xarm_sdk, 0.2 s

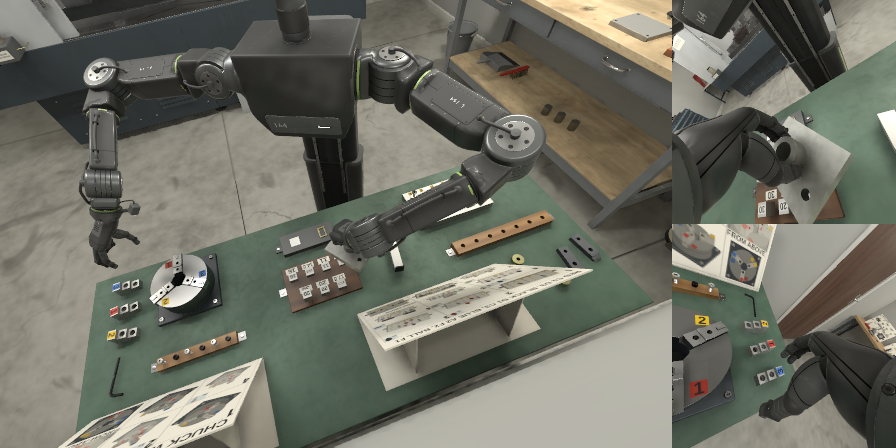R 465 -467 148, 0 1 -100, 94 -34 -1, 65, tips 13 0 104, 20 78 105, 5 78 105, -8 34 56, -18 33 50. L 356 139 144, 0 0 -100, 70 72 0, 32, tips 13 -17 104, 20 -61 105, 5 -61 105, -9 -36 47, -18 -35 42. Base. Camera 737 226 815, -54 -17 -83, -18 98 -8
right.set_servo_cartesian([465.0, -466.6, 147.9, -179.6, -0.2, 70.0])
right.set_gripper_position(689)
right.move_thumb(12.7, 0.5, 104.4)
right.move_index(19.6, 78.5, 105.1)
right.move_middle(5.2, 78.3, 105.1)
right.move_ring(-8.4, 33.7, 55.7)
right.move_little(-18.0, 32.5, 50.1)
left.set_servo_cartesian([356.2, 138.6, 143.7, 179.8, -0.2, 135.8])
left.set_gripper_position(338)
left.move_thumb(12.6, -16.7, 104.3)
left.move_index(20.1, -61.2, 105.0)
left.move_middle(5.4, -61.5, 105.5)
left.move_ring(-8.8, -36.0, 46.7)
left.move_little(-18.4, -35.3, 42.4)
base.move(0.0, 0.0, 0.0)

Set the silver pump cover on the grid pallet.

right.set_servo_cartesian([463.2, -461.1, 151.5, -179.8, 0.1, 70.0])
right.set_gripper_position(691)
right.move_thumb(12.7, 0.3, 104.3)
right.move_middle(5.2, 78.5, 105.1)
right.move_ring(-8.5, 34.5, 55.6)
right.move_little(-17.7, 32.6, 50.2)
left.set_servo_cartesian([354.3, 144.3, 145.0, 180.0, 0.1, 135.9])
left.set_gripper_position(182)
left.move_thumb(14.9, -45.7, 94.3)
left.move_index(18.0, -47.0, 101.5)
left.move_middle(4.6, -45.7, 99.1)
left.move_ring(-9.0, -36.2, 46.4)
left.move_little(-18.0, -35.3, 42.4)
base.move(-17.7, 38.8, 2.3)
